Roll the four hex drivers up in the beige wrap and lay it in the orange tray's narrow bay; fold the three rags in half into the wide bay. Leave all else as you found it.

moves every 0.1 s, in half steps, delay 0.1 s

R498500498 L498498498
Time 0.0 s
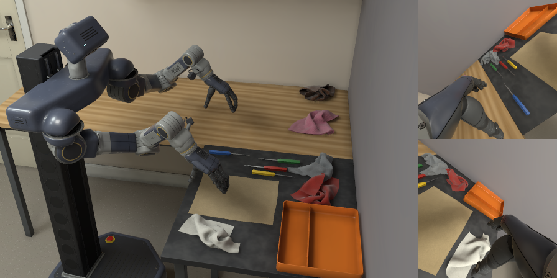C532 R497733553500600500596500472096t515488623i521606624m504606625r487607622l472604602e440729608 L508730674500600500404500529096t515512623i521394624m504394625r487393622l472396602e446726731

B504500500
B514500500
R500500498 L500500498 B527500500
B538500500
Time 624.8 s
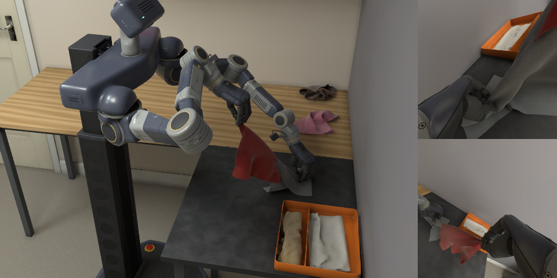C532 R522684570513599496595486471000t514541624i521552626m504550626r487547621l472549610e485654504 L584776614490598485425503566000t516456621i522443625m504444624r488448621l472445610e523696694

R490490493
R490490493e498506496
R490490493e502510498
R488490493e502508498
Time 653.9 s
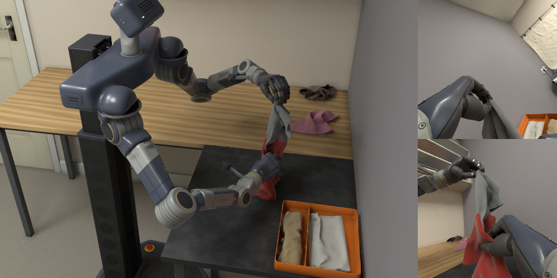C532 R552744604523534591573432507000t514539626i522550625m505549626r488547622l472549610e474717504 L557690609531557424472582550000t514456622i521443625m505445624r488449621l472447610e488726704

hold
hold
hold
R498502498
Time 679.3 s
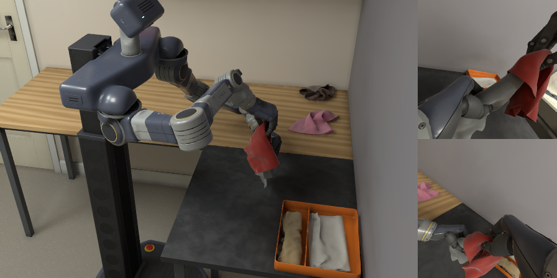C532 R545704589506598520600495497000t515540625i522552626m505549626r488547622l472549610e487653506 L548737595471541413406503533000t513461625i519449626m505451626r488453622l472451609e484727704

R495506490500494500500 L506494521517510493500i500518492
R493508487500492500500 L508494525521512490500
R493508489500492500500 L506494525521512490500
R495510490498492500500 L504494522519512489500
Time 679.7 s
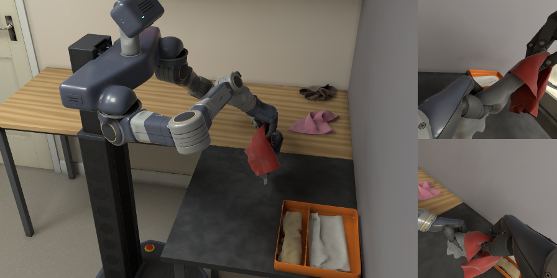C532 R544705588505598520600495501000t515540625i522552626m505550626r488547622l472549610e485655503 L549737599468551420408503539000t513461625i520450626m505451626r488453622l472451609e488723707

R495510488498492500500 L504492520519510489500e527460516
R495510490498492500500 L505492518519510489500
R493512489498492500500 L503492516519510489500
R493512487498492500500 L503492512519510489500
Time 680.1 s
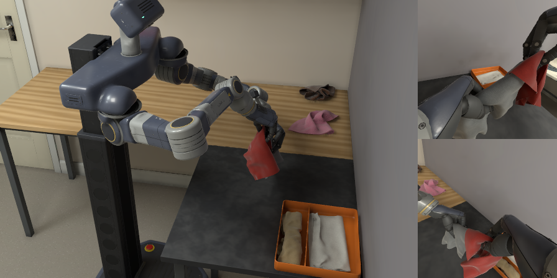C532 R544708586504598519600495508000t515540625i522551626m505550626r488547622l472549610e484657501 L551736605466564431412504547000t514461625i521450626m505451626r488453622l472451609e493714711

R495512488498492500500 L499492510519512489500
R495512490496492500500 L499492510519512487500
R495514490496492500500 L499490508517510487500
R495514490496492500500 L500490506517510487500
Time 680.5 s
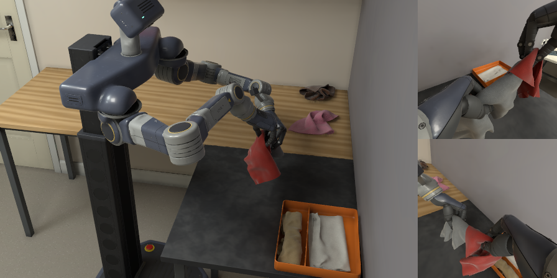C532 R543711583503598517599495514000t515540625i522551626m505550626r488547622l472549610e482659498 L551735608466576444417504555000t514461625i521450626m505451626r488453622l472451609e498707712

R493514489496494500500e494500496 L498490506517510487500
R493516489494494498500 L498490506515512485500
R495516490492492497500 L498488506515512485500
R495516490492492497500 L498488504515510485500e518464501
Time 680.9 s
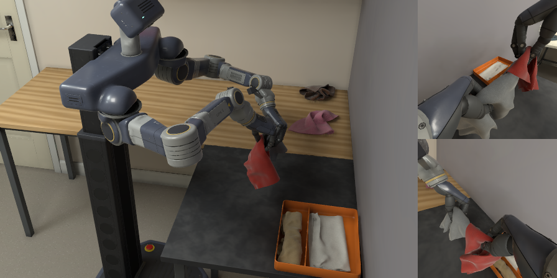C532 R542714581502599514598495519000t515540625i522551626m505550626r488547622l472549610e481660497 L552734610471585457422504562000t514461625i521450626m505451626r488453622l472451609e502701712

R495516490494494500500 L498488504515510485500
R493518491494494500500 L496490504515510485500
R495516492494494498500 L496490502515508485500
R495514492494494498500 L496490502515506485500
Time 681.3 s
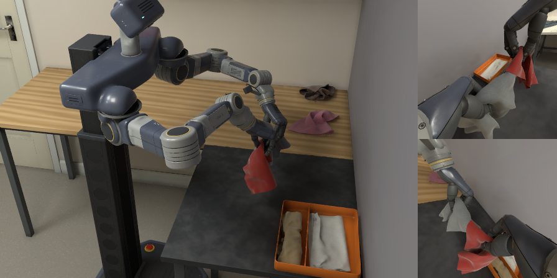C532 R542718578503600509597495525000t515540625i522551626m505550626r488547622l472549610e480661496 L552732612478593470428505569000t514461625i521450626m505451626r488453622l472451609e505694713

R494514494494496498500 L496490500515508485500
R494516494494498498500 L496490500513508485500
R496514496494498498500 L496490500513506485500
R496512496494496500500 L496492500513504485500
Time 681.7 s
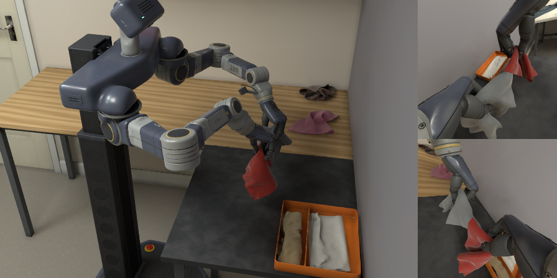C532 R541722577504600504596495528000t515540625i522551626m505550626r488547622l472549610e480662496 L552730612487597481432505573000t514461625i521450626m505451626r488453622l472451609e507688712

R496514496494496500500 L496494500513504485500
R496514496494498498500 L496494500513506485500
R494512498494498498500e504496504 L496492500513506485500e513472493
R494512498494498498500e504494504 L496492498511504485500e511472493
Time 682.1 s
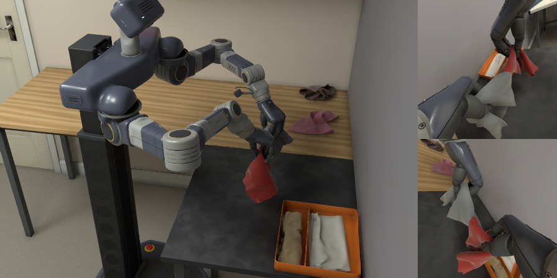C532 R541725576505600500595495531000t515540625i522551626m505550626r488547622l472549610e481663496 L552729613498600492436505576000t513461625i521450626m505451626r488453622l472451609e510683711

R496510498494500498500 L496494498509502487500
R498506498 L496496500507502492500
hold
hold
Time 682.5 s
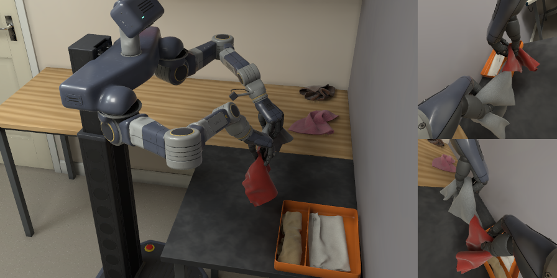C532 R540727575506600496595495531000t515540625i522551626m505550626r488547622l472549610e482662497 L552728613507600499438505578000t513461625i521450626m505451626r488453622l472451609e511679710

hold
hold
hold
hold
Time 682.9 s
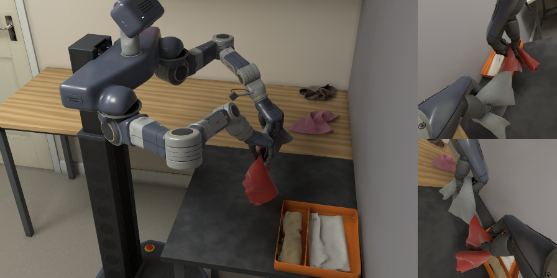C532 R541728575506600496595495531000t515540625i522551626m505550626r488547622l472549610e482662497 L552728613507600499438505578000t513461625i521450626m505451626r488453622l472451609e511679710

hold
hold
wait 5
R496500498 L498498502
R496500494 L500498506
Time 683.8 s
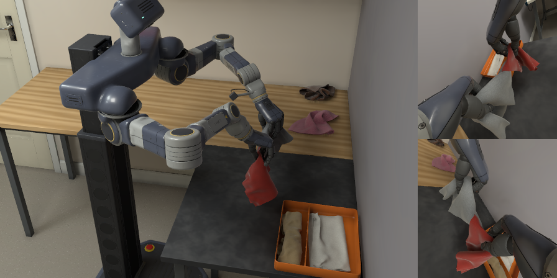C532 R541728575506600496595495531000t515540625i522551626m505550626r488547622l472549610e482662497 L552728613507600499438505578000t513461625i521450626m505451626r488453622l472451609e511679710

R496498494 L499498508
R494498494 L499500508
R494498494 L501500508
R496500494 L501498508
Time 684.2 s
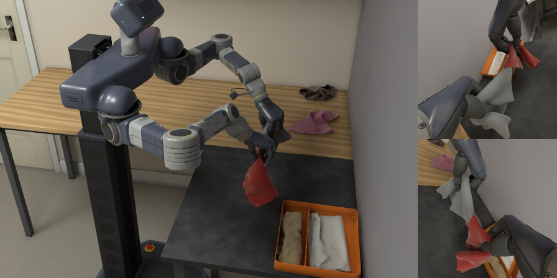C532 R540728574507600496595495531000t515540625i522551626m505550626r488547622l472549610e481662496 L552728615507600499438505578000t513461625i521450626m505451626r488453622l472451609e510679711

R496500494 L501498508
R496500494 L499500510
R494498494 L499500510
R495498492 L501498510
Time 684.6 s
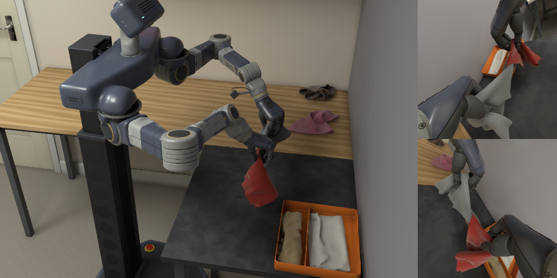C532 R540728573507600497595495531000t515540625i522552626m505550626r488547622l472549610e480662495 L553728617507600499438505578000t513461625i521450626m505451626r488453622l472451609e509679712

R497498490 L503498510
R497500490 L503500512
hold
hold
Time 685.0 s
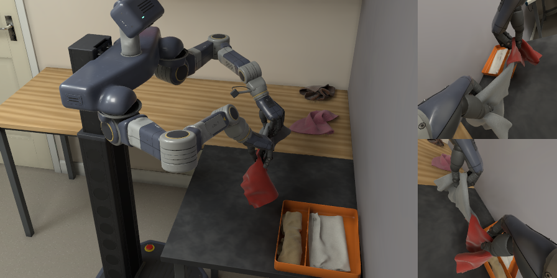C532 R540727572507600497595495532000t515540625i522552626m505550626r488547622l472549610e479662494 L553728618507600498438506578000t514460625i521448626m505450626r488453622l472451609e507680713

hold
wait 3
R497500490 L501500510
R495500488 L503500514
R495500488 L503500514
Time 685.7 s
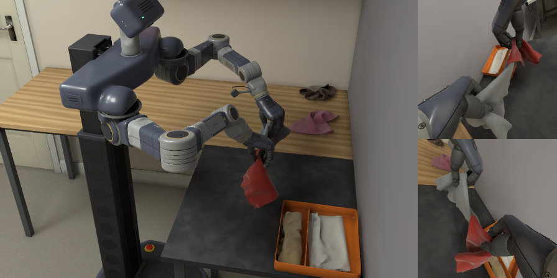C532 R540727572507600497595495532000t515540625i522552626m505550626r488547622l472549610e479662494 L553728618507600498438506578000t514460625i521448626m505450626r488453622l472451609e507680713

R495500488 L505500514
R495500486 L505500516
R495500484 L505502518
L505502516
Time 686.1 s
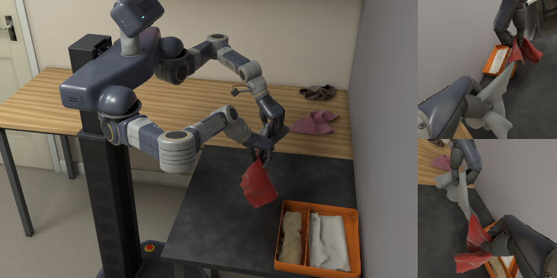C532 R539727571507600497595495532000t516540625i522553626m505550626r488547622l472549610e478662494 L554727619507600498438506579000t516458624i521445627m505450626r488453622l472451609e506680714

hold
hold
hold
hold
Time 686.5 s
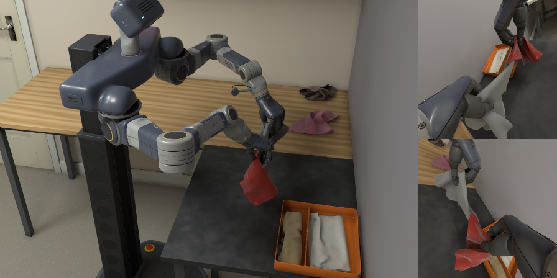C532 R539727571507600497595495532000t517541625i522554627m505549626r488547622l472549610e477662493 L554727620507600498438506579000t516458624i521445627m505450626r488453622l472451609e505680715

hold
hold
R497502486 L505500514
R497502484 L505500516
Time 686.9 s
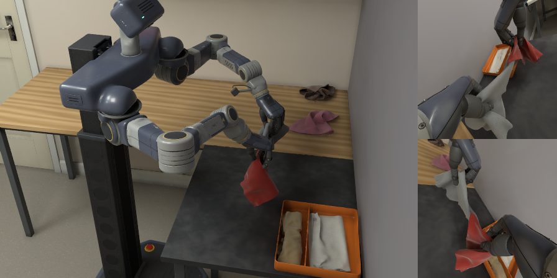C532 R539727571507600497595495532000t517541625i522554627m505549626r488547622l472549610e477662493 L554727620507600498438506579000t516458624i521445627m505450626r488453622l472451609e505680715

R495502484i497480492 L507502519
R495500484 L507502519
R495500482 L507502519
R495502482 L507500519
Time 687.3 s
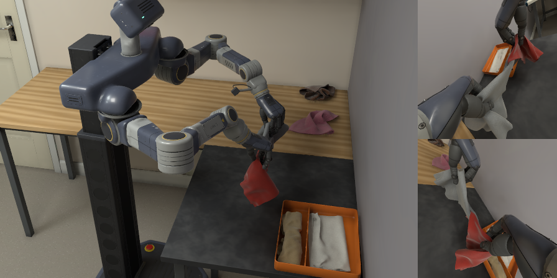C532 R539727570507600497595494532000t518541625i522555627m505549626r488547622l472549610e477663493 L554727621507600497439506579000t518456624i521444627m505450626r488453622l472451609e504681715

L507500519
hold
L505502514t499477489
hold
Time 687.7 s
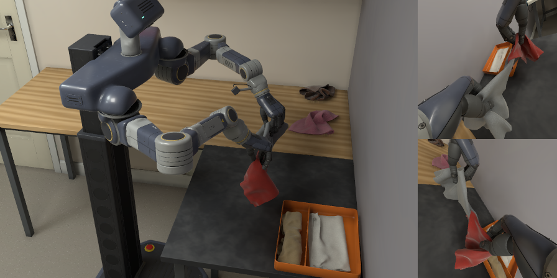C532 R539727570507600497595494532000t520541625i521556627m505548625r488547622l472549610e476663492 L554727622507600497439506579000t520455624i521442628m505450626r488453622l472451609e504681716

hold
hold
hold
R495502484 L505500516
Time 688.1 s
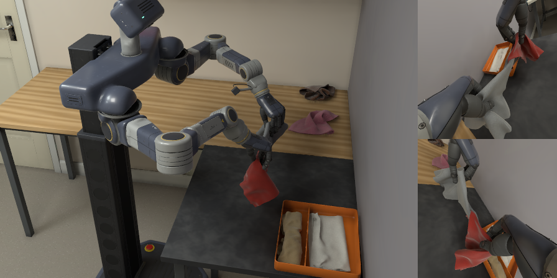C532 R539727570507600497595494532000t520541625i521556627m505548625r488547622l472549610e476663492 L554727622507600498439506579000t520455624i521442628m505451626r488453622l472451609e504681716

R495502482 L507500519
R496502480 L506502521e492496505
R496502480 L506502521e492496505
R496502480 L508500521e494496504
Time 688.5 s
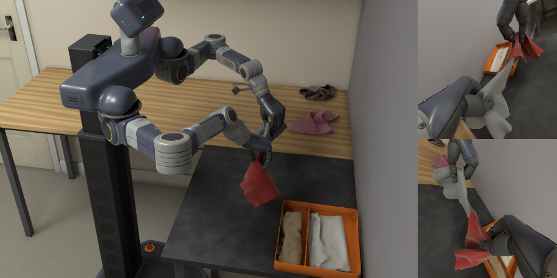C532 R538727569507600498595494532000t521542625i521556627m505548625r488547622l472549610e476663492 L554727623507600497439506579000t521453623i521441628m505452625r488453622l472451609e503681716

R496502480 L508500521
hold
L507502519
R495502484
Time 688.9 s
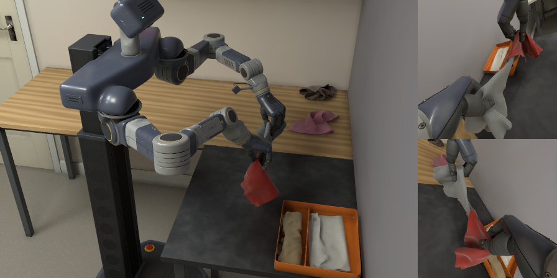C532 R538727569507600498595494532000t525543625i521557627m505547625r488547622l472549610e475663491 L555727624507600498439506579000t523452623i521439628m505457623r488453622l472451609e502680717

hold
hold
hold
hold
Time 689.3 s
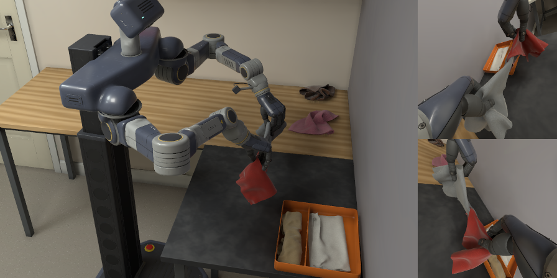C532 R538727568507600498595494532000t525544624i521558627m505543623r488547622l472549610e475663491 L555728624507600498439506579000t523452623i521440628m505457622r488453622l472451609e502680717

hold
hold
hold
hold
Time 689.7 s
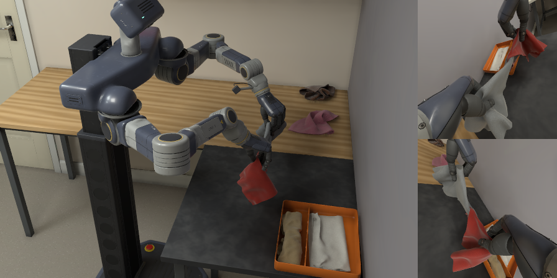C532 R538727568507600498595494532000t526544624i521558628m505543623r488547622l472549610e475663491 L555728624507600498439506579000t523452623i521440628m505457622r488453622l472451609e502680717

hold
hold
hold
hold
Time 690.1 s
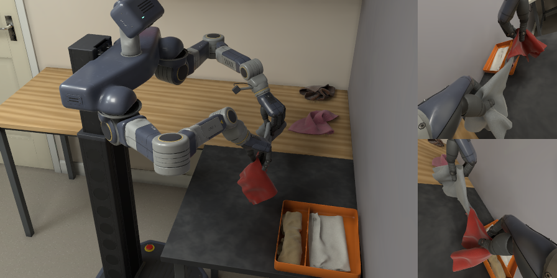C532 R538727568507600498595494532000t526544624i521558628m505543623r488547622l472549610e475663491 L555728624507600498439506579000t523452623i521440628m505457622r488453622l472451609e502680717

hold
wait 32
Rt494531483i497471488m500496498 Lt497473485i497532487m500503498
Rt495534481i497470487m500496497 Lt498471483i497533486m500504498
Ri497469487
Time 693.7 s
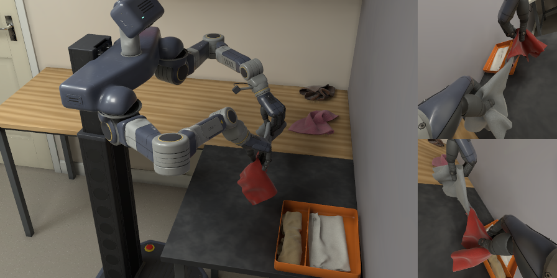C532 R538727568507600498595494532000t526545624i522558628m505542622r488547622l472549610e475663491 L555728624507600498439506579000t523452623i522440628m505458622r488453622l472451609e502680717

Rt494534481
Rt494533481i496468486m500499500
hold
hold
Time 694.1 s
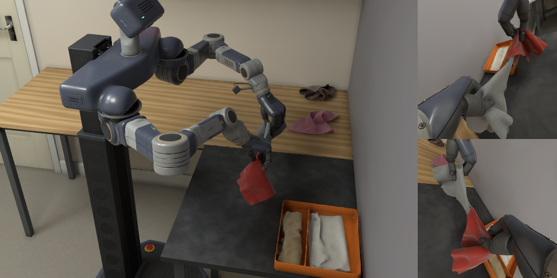C532 R538727568507600498595494532000t527547624i522560628m505540620r488547622l472549610e474663491 L555728624507600498439506579000t523452623i523440628m505461621r488453622l472451609e502680717

hold
R497502486 L505500514
R495502484 L505500516
R495502482 L505500518
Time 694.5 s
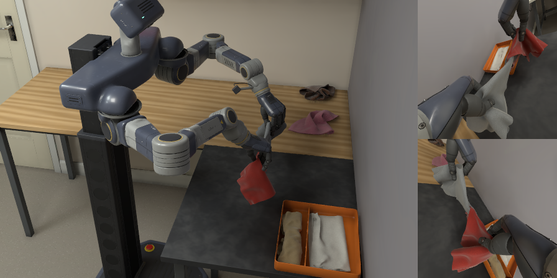C532 R538727568507600498595494532000t527547623i522560628m505540621r488547622l472549610e474663491 L555728624507600498439506579000t523452623i523440628m505461621r488453622l472451609e502680717

R495502482 L507500519
R496502480e490494495 L506500521
Re490492495 L508500521
hold
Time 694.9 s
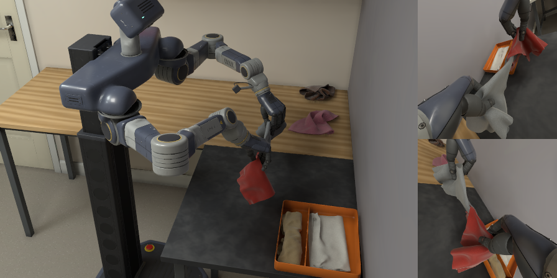C532 R538727568507600498594494532000t528549623i522562628m505540621r488547622l472549610e474662491 L555727625507600497439506579000t523452623i523439628m505461621r488453622l472451609e501681717

hold
R497502482t492527484
hold
hold
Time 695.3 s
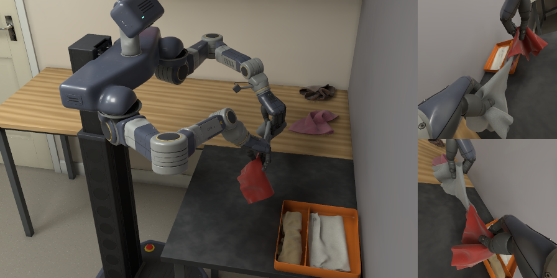C532 R538727567507600498594494532000t529551622i522562628m505540621r488547622l472549610e473662491 L556727626507600498439506579000t523452623i523439628m505461621r488453622l472451609e501681717

hold
hold
Rt491527484
L505502516
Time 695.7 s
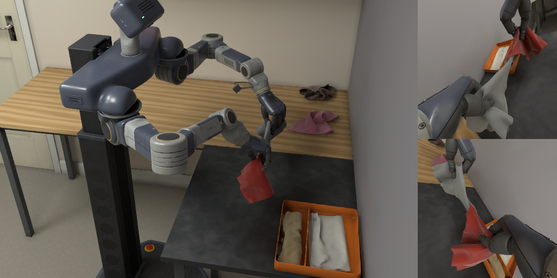C532 R538727567507600498594494532000t530551622i522562628m505540621r488547622l472549610e473662491 L556727626507600498439506579000t523452623i523439628m505461621r488453622l472451609e501681717

R495502482 L507502519
R496502480 L506500521
L506500523
R496502478 L508502523
